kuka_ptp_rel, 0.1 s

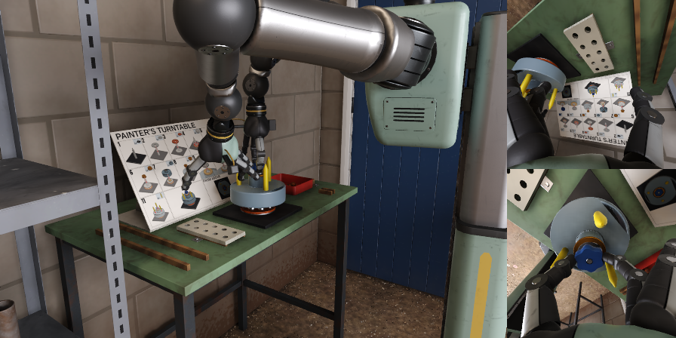R joints 121 16 -128 110 -54 19 -127, 482 -77 156, 0 0 -100, 60 -80 0, 38, tips 0 -32 145, 23 102 130, 0 24 147, -23 102 130. L joints 108 64 -117 133 -47 -11 22, 482 171 168, 36 -39 -85, 67 74 -5, 124, tips 0 72 145, 23 -102 129, 0 -70 146, -23 -102 129. Torso joints 759. Base. Camera -15 979 425, 42 -87 -24, -90 -43 -1

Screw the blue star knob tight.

R: PTP_REL {A1 -1.17, A2 0.66, A3 1.56, A4 -0.24, A5 -1.84, A6 -0.51, A7 10.98}
R: GRIP(19.9)
R: SET_thumb({thumb_x 0.0, thumb_y 10.1, thumb_z -3.5})
R: SET_index({index_x 0.0, index_y -3.0, index_z 2.4})
R: SET_middle({middle_x 0.0, middle_y -13.9, middle_z -6.9})
R: SET_ring({ring_x 0.0, ring_y -3.1, ring_z 2.6})
